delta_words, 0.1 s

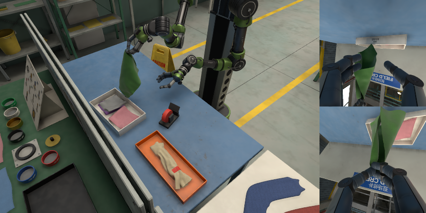R -192 577 992, -69 69 -20, 52 28 -81, 0, tips 0 -2 142, 12 5 145, -12 6 145. L -21 813 989, -92 34 -20, 22 1 -98, 51, tips 0 35 145, 12 -33 146, -12 -33 146. Base. Camera 944, -2 72 69, 100 3 0

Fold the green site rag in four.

R right 0t500509495i500490496m500491495 L left 2 away 1t500500500i500500500m500500500
